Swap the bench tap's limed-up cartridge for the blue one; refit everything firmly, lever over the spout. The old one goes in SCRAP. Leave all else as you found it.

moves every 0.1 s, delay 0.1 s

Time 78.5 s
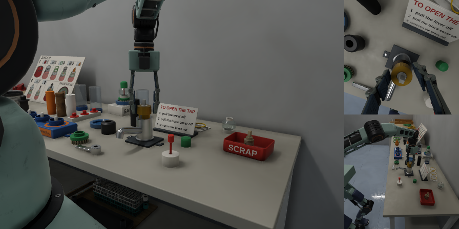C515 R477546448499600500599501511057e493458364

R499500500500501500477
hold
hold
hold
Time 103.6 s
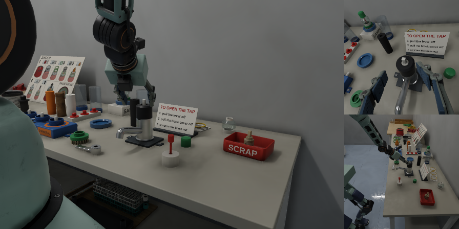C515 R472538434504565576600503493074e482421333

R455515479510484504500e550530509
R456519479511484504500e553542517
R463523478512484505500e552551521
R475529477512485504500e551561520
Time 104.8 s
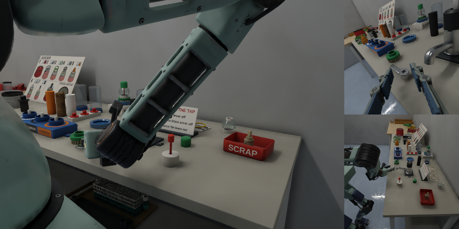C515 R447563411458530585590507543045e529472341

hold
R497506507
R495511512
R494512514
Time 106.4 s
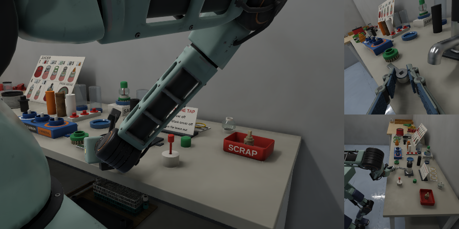C515 R444569418457531585590507543028e527479346

hold
hold
R500492500499501499500
R500483501499502498500
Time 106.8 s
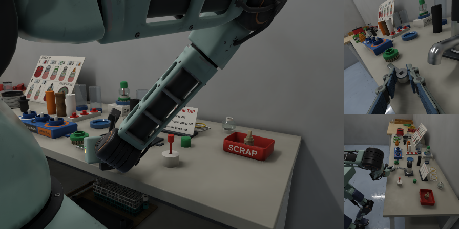C515 R444569418457531585590507543027e527479346

R500473501498504493500e481459504
R499469502497506489500e467445508
R495469503497508486500
R493470504496509484500
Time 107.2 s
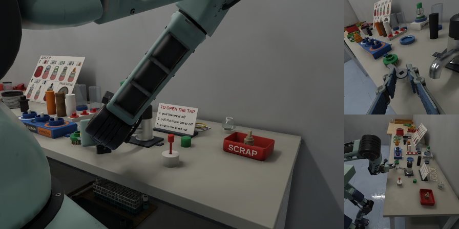C515 R444559419465538586592499538027e519463348

R489473506496509484500
R485476507497509485500
R485482507498508488500
R488488505499506491500
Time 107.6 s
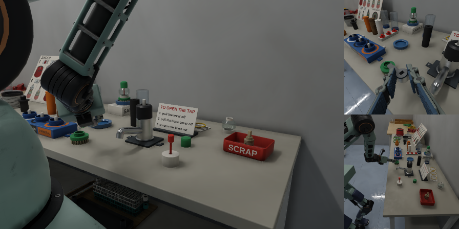C515 R440548421487548587594479526027e495441351

R493494503499503495500
hold
hold
hold
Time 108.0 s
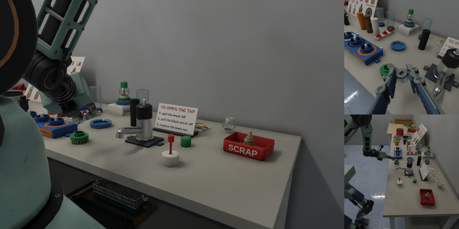C515 R437545422496550586593471522027e485436351

R500500500501492487500
R500499500502483472500
R499499500502478461500
R500500500502475455500
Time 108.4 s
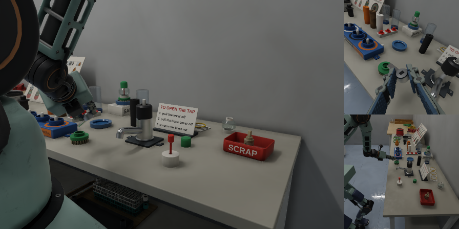C515 R437545422495550587582453532027e482434351

R500500500502473453500
R500499500502472452500
R500499500502473453500
R500499500502473452500
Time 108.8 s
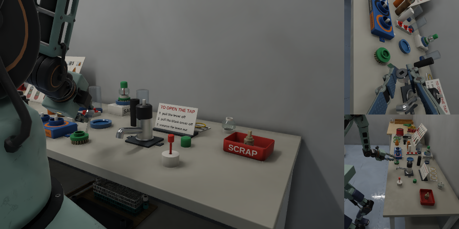C515 R437545422495550587516415550027e468428348

R500500500502473452500
R500500500502473452500
R500500500502477458500
R500500500502482466500
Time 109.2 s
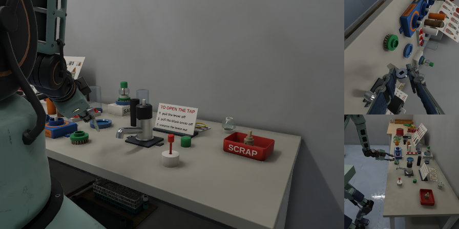C515 R437545422495550586438431537027e457426346

R499505499503490476500
R498512499506498485500
R498517498509501487500
R498520497511502486500
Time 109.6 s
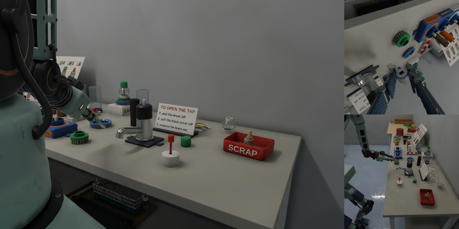C515 R437546422498548588412457521027e450429349

R498520497512503485500
R498520497512504484500
R498520497511504484500
R498522497511503484500
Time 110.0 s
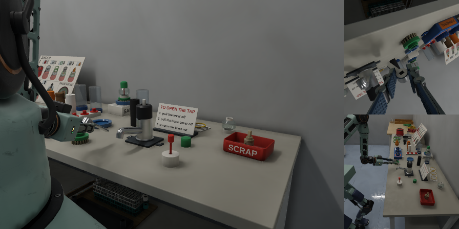C515 R436555421510532594405474519027e435448363

R498523497510503485500
R498523497509503487500
R499519497506503491500
R500515498503501496500
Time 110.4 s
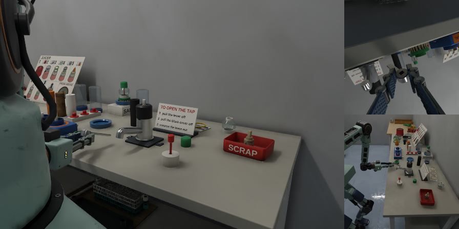C515 R435565420521511597402495521027e422472370

R500511499501500499500
R500509500
R499506500
hold
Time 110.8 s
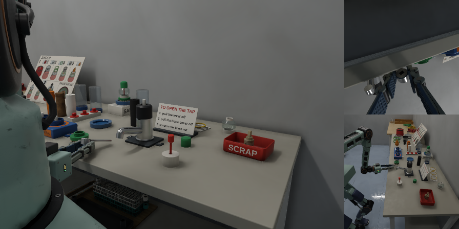C515 R435571419522507597403498523027e419481371

hold
hold
R500503500
R500506500
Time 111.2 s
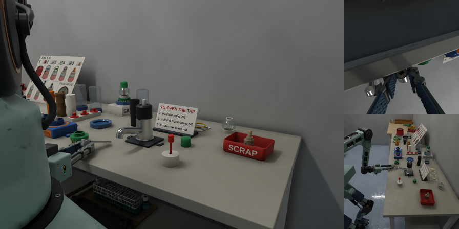C515 R435571419522507597403498523027e419481371

R500507500
R500506500
hold
hold
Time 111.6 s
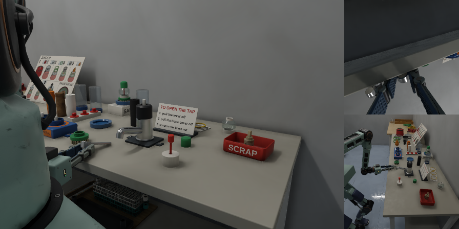C515 R435573419523505597403499523027e418484371

R501503500
R501501500498500501518
hold
hold
R501501500
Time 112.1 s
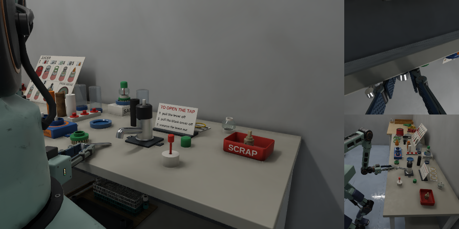C515 R435573419522506597403499523038e418483371

R500500499
R500495497
R499488496499500501500
R499484496496499503500
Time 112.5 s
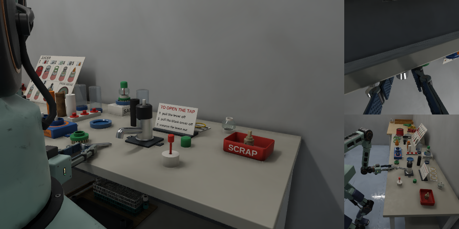C515 R435572419522507597403499523045e419482371

R500483497493499506500
R501486500489499510500
R501490502487498512500
R501493502486498512500
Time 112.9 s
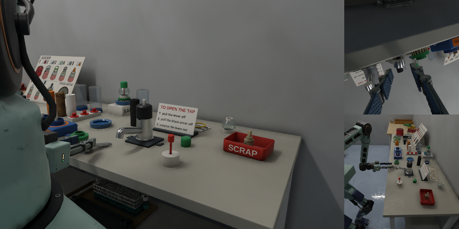C515 R435566418520519596403492522045e424467369

R501494503486498512505
R500494503485498512500
R501495503485499512500
R501496504486499511500
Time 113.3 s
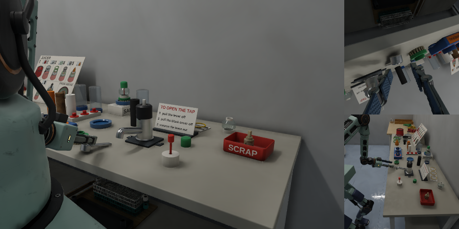C515 R435563418513539591404481522048e437447363

R501497503485499511500
R501497503484500511500
R501497503484500511500
R501498503484500511500
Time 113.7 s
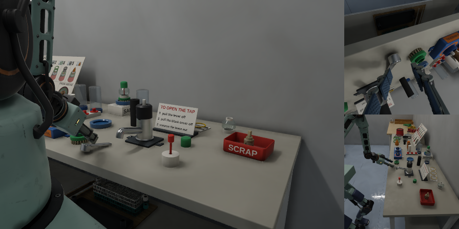C515 R436561420503562578409469528050e450433354

R502498503484501510500
R501498503483501509500
R500499502483500509500
R500500502483501509500
